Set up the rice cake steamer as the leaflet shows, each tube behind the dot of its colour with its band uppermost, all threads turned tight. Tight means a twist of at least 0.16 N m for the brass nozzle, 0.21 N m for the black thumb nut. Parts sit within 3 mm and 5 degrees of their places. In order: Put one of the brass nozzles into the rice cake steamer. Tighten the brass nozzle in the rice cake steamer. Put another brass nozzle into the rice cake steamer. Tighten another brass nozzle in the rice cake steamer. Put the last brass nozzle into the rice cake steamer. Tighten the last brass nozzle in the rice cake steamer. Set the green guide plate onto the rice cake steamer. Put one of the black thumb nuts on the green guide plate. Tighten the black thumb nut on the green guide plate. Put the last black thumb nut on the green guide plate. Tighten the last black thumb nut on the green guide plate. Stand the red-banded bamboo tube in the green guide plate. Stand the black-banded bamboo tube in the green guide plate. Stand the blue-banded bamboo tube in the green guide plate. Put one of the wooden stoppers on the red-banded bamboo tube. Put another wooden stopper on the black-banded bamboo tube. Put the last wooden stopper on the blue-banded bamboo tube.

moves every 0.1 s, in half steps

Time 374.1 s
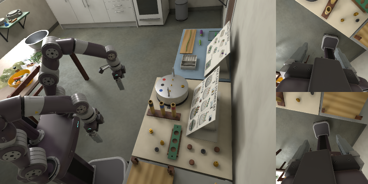C547 R421676358500600500504500400094e367586330 L442685443500600500503500400094e383594426

R498498499 L498498499500500500460
R496506493 L501504496500500500460
R494520485 L505514488500498500469
R492542465500506500500 L514534477500494500500
R488564443500512500500 L523556464500488500500
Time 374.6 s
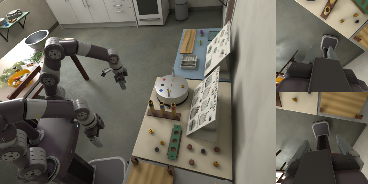C547 R420683353500600500501500400094e368586329 L445691439500600500507500400042e386596426

R488580422500522500500 L530578454500476500500
R487586406499534498500 L538592445500466500500
R488580401499540498500 L541598440501460498500
R489568405499544498500 L540600438501458498500
R488548424498538499500 L540602438499458498500
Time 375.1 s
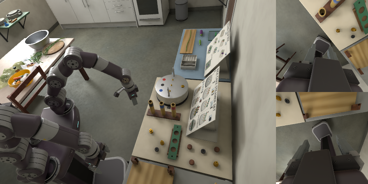C547 R418704329500600501468501405094e377590325 L456717424499600501539501408042e404609421

R492530450498524499500 L543602440499456498500
R495514474498512499500 L541602442499454496500
R497504490 L541602442499456496500
L539598443499458498500
L538594445499458498500
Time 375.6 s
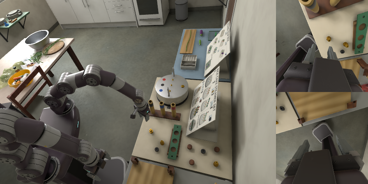C547 R417707324500600500461500408094e380591322 L467744409498600500572501431042e419633412

L532582453499464496500
L523564466499474496500
L515548479499484496500
L505538490
L499526498499498498500
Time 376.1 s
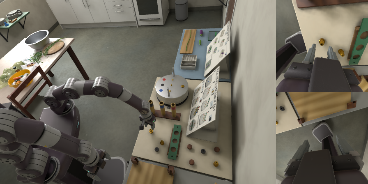C547 R417707324500600500461500408094e380591322 L472759402500600500583500444042e424651408

L498516501
L500508500
hold
L498498501
hold
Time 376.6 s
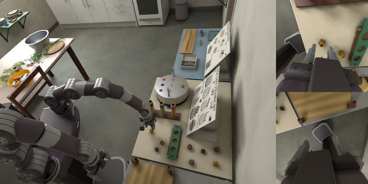C547 R417707324500600500461500408094e380591322 L472761402500600500583500445042e425653408

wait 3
R496498501 L496496501
hold
hold
R498498501
hold
hold
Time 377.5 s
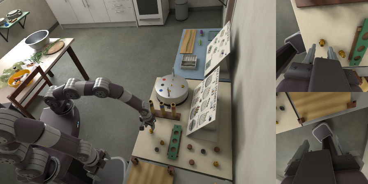C547 R417707324500600500461500408094e380591323 L472761402500600500583500445042e425652408

hold
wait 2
L497508497
L496522495
L497536497
L498542499
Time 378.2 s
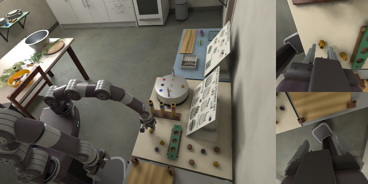C547 R417707324500600500461500408094e380591323 L472767401500600500583500445042e425656407

R498498501 L498536501
L498522501
L498510501
hold
hold
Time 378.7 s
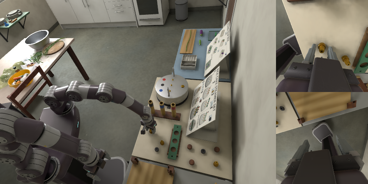C547 R417707324500600500461500408094e380591323 L471772401500600500583500445042e426662407

L498498501500500500460
L498498501500500500460
L500498500500500500469
hold
hold
hold
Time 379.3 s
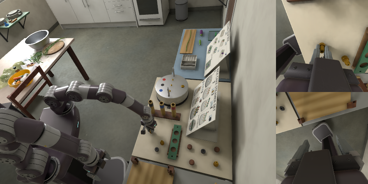C547 R417707324500600500461500408094e380591323 L472772401500600500583500445018e426662407

L498490501
L496480499500498500500
L486464496502490499500
L476450490501478498500
L460432483500460500500
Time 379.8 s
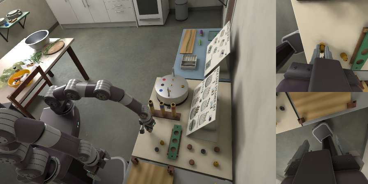C547 R417707324500600500461500408094e380591323 L469765400501600500588499452018e424654406

L443418475500446500500
L433404470500436500500
L425396466501428502500
L421394465499428502500
L423398466499432502500
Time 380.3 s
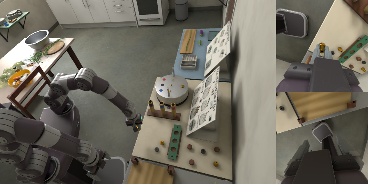C547 R417707324500600500461500408094e380591323 L452740392502600500600498509018e412625401

L431408470499444504500
L440420474501458504500
L457442481501474502500
L472464489
L486482496499496502500
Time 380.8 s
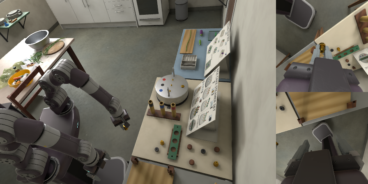C547 R417707324500600500461500408094e380591323 L438722386501600501591499541018e398609399

hold
hold
hold
hold
B502504500
